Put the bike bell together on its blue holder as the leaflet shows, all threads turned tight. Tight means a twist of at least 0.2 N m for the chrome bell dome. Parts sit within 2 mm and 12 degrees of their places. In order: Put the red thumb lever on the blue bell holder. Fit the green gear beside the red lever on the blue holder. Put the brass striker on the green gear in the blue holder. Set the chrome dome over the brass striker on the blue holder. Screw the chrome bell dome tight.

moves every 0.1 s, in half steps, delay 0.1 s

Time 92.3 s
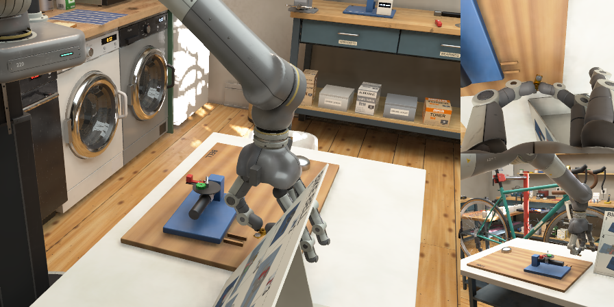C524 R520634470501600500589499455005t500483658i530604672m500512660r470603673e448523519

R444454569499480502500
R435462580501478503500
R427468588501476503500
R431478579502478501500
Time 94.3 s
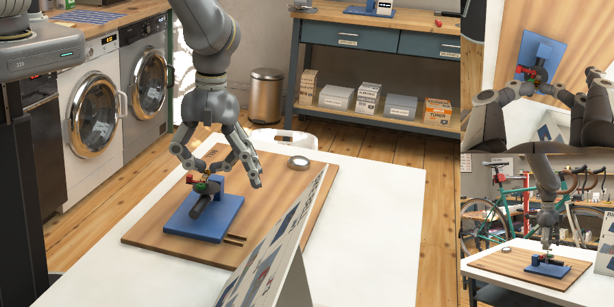C524 R493623501500600500600500496005t500483658i530599675m500512660r470597676e431484532

hold
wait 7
R498502499
hold
R498504499
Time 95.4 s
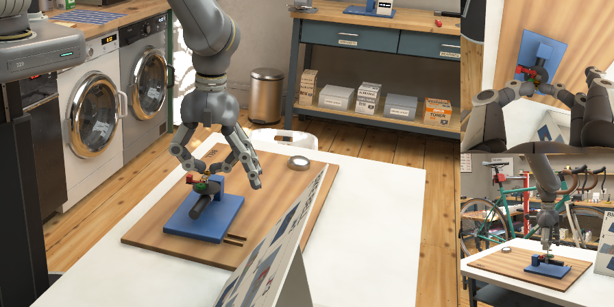C524 R493624501500600500600500496005t500483658i530599675m500512660r470597676e431484532

R500506500
R500508500
R500510500
R498510499
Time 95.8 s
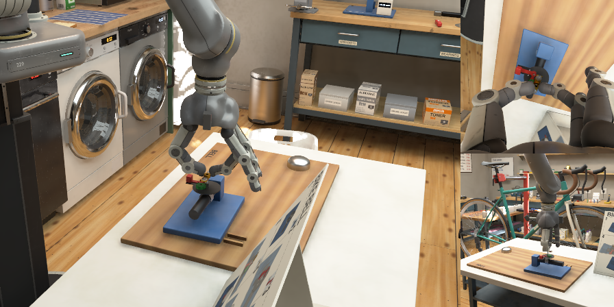C524 R493625501500600500600500496005t500483658i530599675m500512660r470597676e432485532

R500508500
R500508500
R500508500
hold
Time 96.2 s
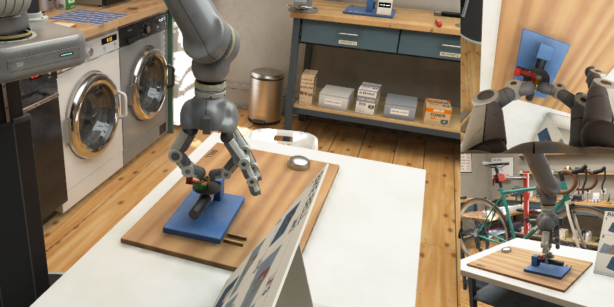C524 R493627501500600500600500496005t500483658i530599675m500512660r470597676e432486532

hold
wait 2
Rt500502499m500497499
Rt500500499m500499500
Rt500498500m500502500
